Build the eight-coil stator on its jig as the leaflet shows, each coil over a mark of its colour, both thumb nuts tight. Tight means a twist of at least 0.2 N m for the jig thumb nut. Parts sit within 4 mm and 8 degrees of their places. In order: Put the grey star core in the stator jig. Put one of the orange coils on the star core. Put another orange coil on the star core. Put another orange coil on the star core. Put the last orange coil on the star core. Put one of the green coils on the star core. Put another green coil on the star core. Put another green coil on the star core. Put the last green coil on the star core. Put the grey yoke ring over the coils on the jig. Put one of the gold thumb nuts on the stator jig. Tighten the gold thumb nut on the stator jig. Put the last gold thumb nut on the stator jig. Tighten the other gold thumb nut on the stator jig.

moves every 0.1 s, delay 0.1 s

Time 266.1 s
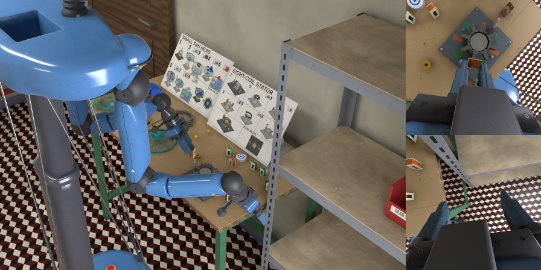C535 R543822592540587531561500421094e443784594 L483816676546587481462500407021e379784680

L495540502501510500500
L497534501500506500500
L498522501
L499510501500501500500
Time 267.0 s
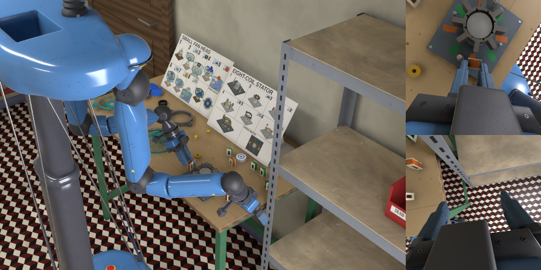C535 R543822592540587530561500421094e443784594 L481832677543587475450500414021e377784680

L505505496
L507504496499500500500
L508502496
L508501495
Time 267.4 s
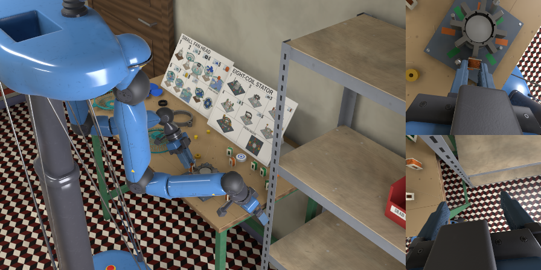C535 R543822592540587530561500421094e443784594 L484834676543587474450499414021e379784680

L509499495
L509499495
L508499495
L505500497
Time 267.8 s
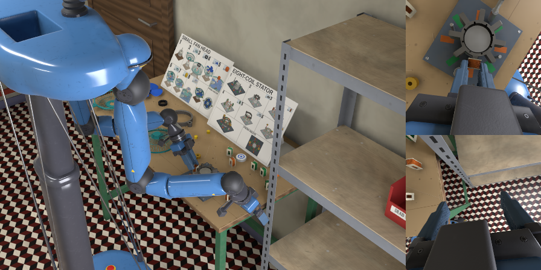C535 R543822592540587530561500421094e443784594 L488834674543587474450499414021e383784680

hold
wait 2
L499499500500500500510
L500499500500500500505
L500500500
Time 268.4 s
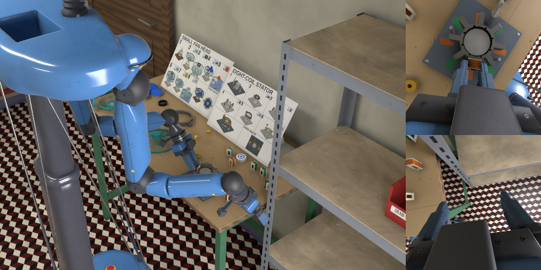C535 R543822592540587530561500421094e443784594 L488834673543587474450499414021e384783680

hold
hold
hold
L500492501
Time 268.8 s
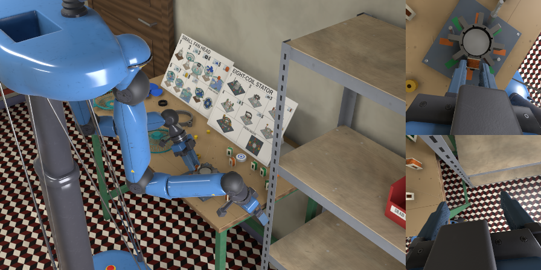C535 R542822592540587531561500421094e443784594 L488834673543587474450499414026e384783680

L500478500
L506474494500503500500
L517481482500508500500
L527493471500513500508
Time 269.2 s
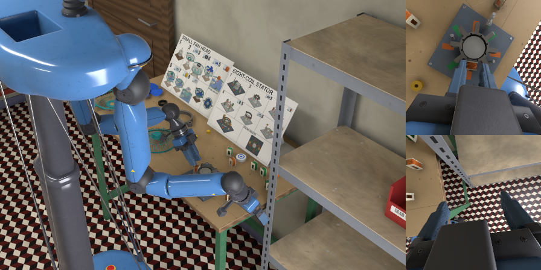C535 R543822592540587530561500421094e443784594 L490826671542586473447499415026e385783681

L534502465500517500500
L538506463500518500500
L538506461500519500500
L537507462500519499500
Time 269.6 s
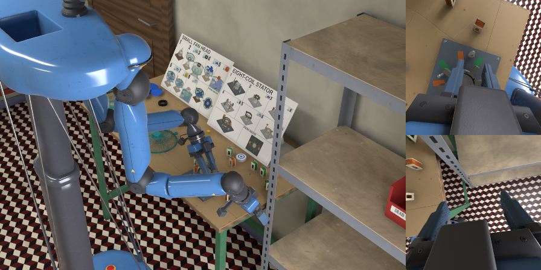C535 R543822592540587530561500421094e443784594 L506827656534587463427499432034e403780679

L535509463500518499500
L529510470500515500500
L519510480500510500500
L510507489500505499500
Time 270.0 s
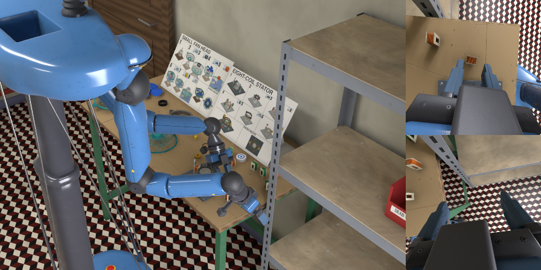C535 R543822592540587530561500421094e443784594 L520831641524587456412499452034e425769675

L503503497
hold
L499500501
hold
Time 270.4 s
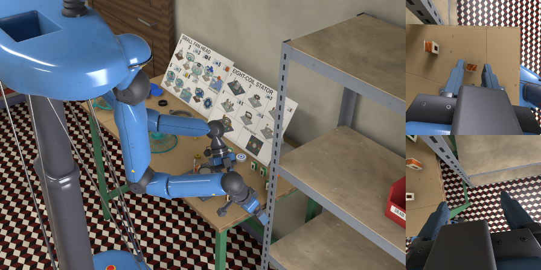C535 R543822592540587530561500421094e443784594 L521832639523586455411500454034e430766674

L501503499
L502507498
L502512495501500500500
L504518492
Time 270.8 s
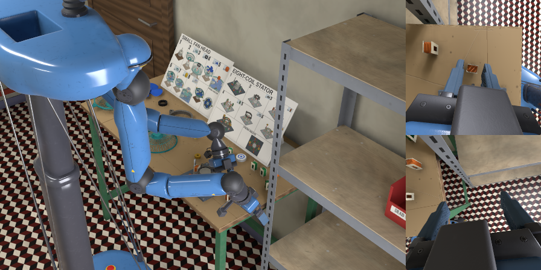C535 R543822592540587530561500421094e443784594 L522835639523587456411500454034e430766674

L504518492
L503512494
L501506496
L500502499
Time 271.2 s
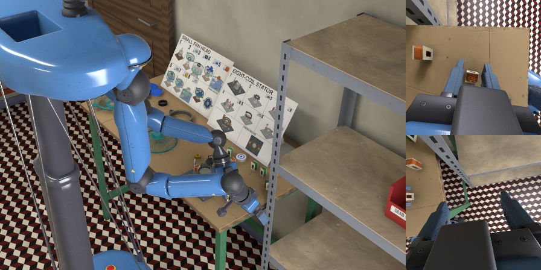C535 R543822592540587530561500421094e443784594 L523841635523587456411500454034e435762672

L500500500
L500499500500500500466
hold
L500500500
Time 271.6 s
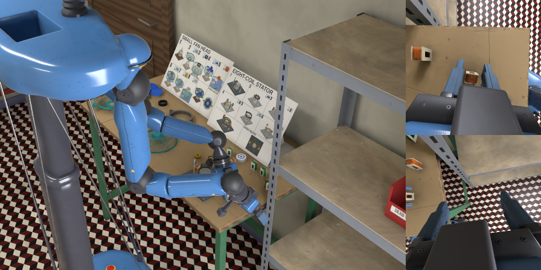C535 R543822592540587530561500421094e443784594 L523842635523587456411500454034e436761671

hold
hold
hold
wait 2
L500493500
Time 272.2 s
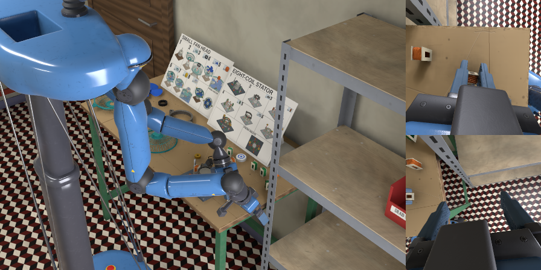C535 R543822592540587530561500421094e443784594 L523842635523587456411500454021e436761671

L500485501
L500479503500497500500
L498478507500494500500
L497483513500490500500
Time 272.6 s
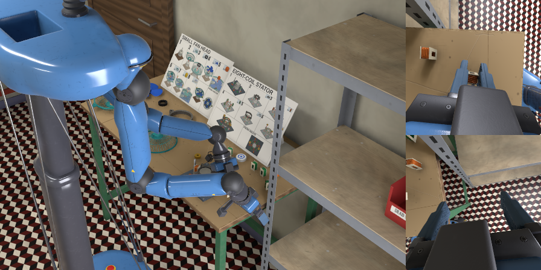C535 R543822592540587531561500421094e443784594 L523835636525587457413501451021e433764672

L496491517499486500500
L495497519499484500500
L496500520500484500500
L496501520500484500500
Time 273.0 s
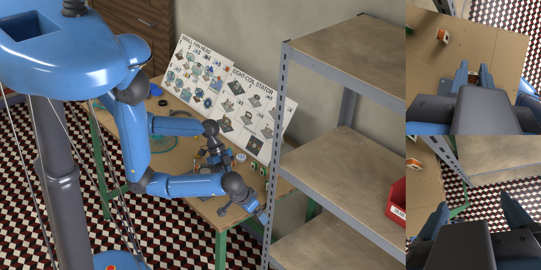C535 R543822592540587531561500421094e443784594 L521831644533587463425500434021e424770674

L496501520500484500500
L495501519500485500500
L496501517500486500500
L497500512500490500500
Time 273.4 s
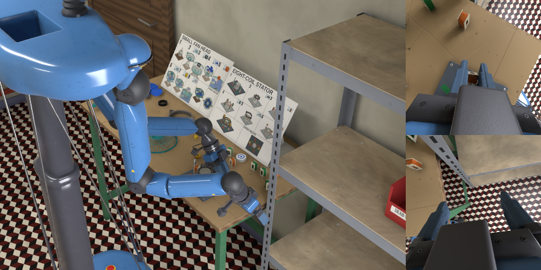C535 R543822592540587531561500421094e443784594 L519832653541587471443500418021e417774676

L498500508500494500500
L499500504500497500500
L500500501
hold
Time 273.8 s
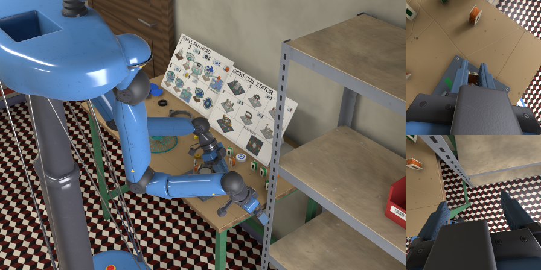C535 R543822592540587530561500421094e443784594 L519832656543587475450500413021e414776677

hold
L496502501
L493505503
L491505505501500501500
L491503505
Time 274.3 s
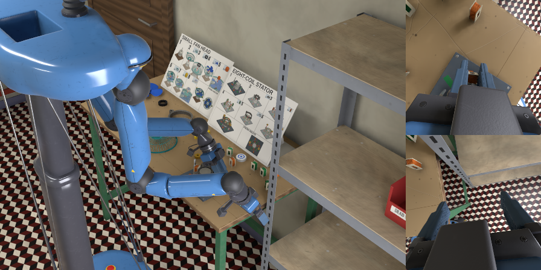C535 R543822592540587531561500421094e443784594 L517833656543587475450500414021e413776677

L491501505
L491500505
L491500505
L491499505
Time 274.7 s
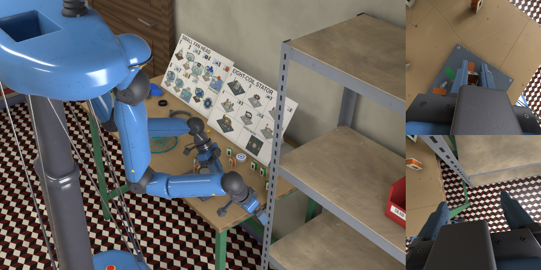C535 R543822592540587531561500421094e443784594 L513834659542587475450500414021e409778678

L494500503
L498500501
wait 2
L500500500500500500510
L500499500500500500505
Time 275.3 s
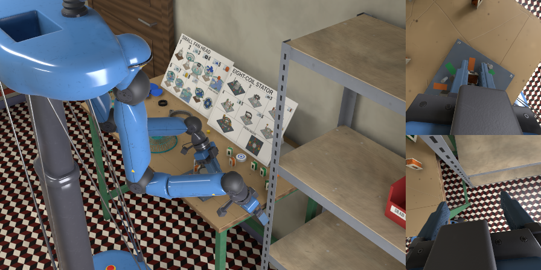C535 R543822592540587530561500421094e443784594 L511834660542587475450500414021e406779678

hold
hold
hold
hold
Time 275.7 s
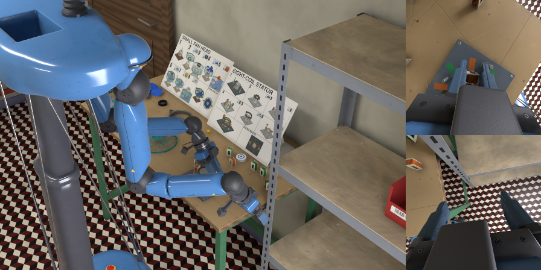C535 R543822592540587530561500421094e443784594 L511834660542587476450500414026e406779678

L499492499
L499478499
L501473503499497499500
L505480509499492499500
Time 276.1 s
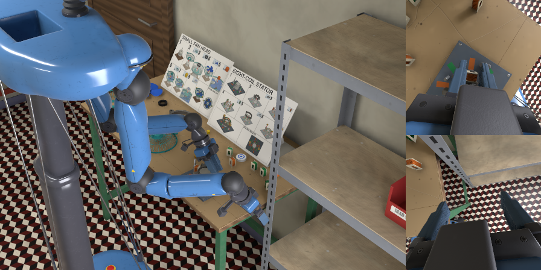C535 R543822592540587530561500421094e443784594 L511828660543587476450500413026e406779678

L508492515500487500500
L511500520500483500500
L512505522500482500508
L512506522500481500500
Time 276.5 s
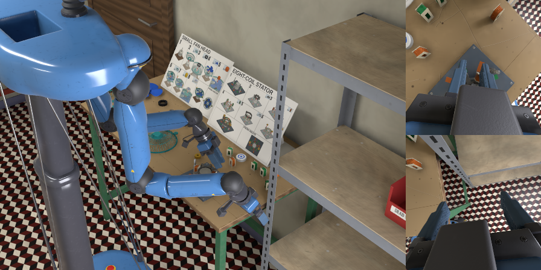C535 R543822592540587531561500421094e443784594 L515825667547587485470500405026e407778679

L511505522500481500500
L510506522500481500500
L511505522500482500500
L510505522500482500500
